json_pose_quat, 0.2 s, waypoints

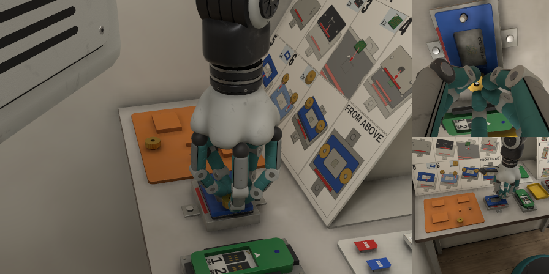R 454 -78 48, 1 0 -100, -48 -88 -1, 16, tips 0 -13 145, 10 4 142, 0 14 143, -14 16 147, -8 -15 144. Camera -45 -233 427, 81 31 -50, 36 -93 -1
{"arm": {"position": [0.454, -0.078, 0.048], "rotation": [0.001, -0.969, 0.249, -0.007], "gripper": 0.016, "thumb": [0.000, -0.013, 0.145], "index": [0.010, 0.004, 0.142], "middle": [0.000, 0.014, 0.143], "ring": [-0.014, 0.016, 0.147], "little": [-0.008, -0.015, 0.144]}}

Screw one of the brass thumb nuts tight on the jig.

{"arm": {"position": [0.453, -0.077, 0.047], "rotation": [0.001, -0.969, 0.248, -0.006], "gripper": 0.001, "thumb": [0.000, -0.001, 0.138], "index": [0.003, -0.001, 0.140], "middle": [-0.003, 0.002, 0.137], "ring": [-0.002, -0.010, 0.130], "little": [0.006, 0.007, 0.131]}}
